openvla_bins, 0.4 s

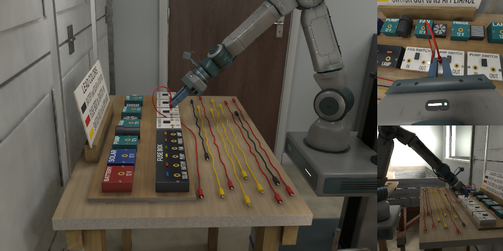R -51 -80 1316, -72 69 7, -25 -36 90, 11. Base. Camera 1266, 3 -93 -36

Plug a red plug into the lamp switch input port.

129 139 131 128 128 128 0 128 128 128
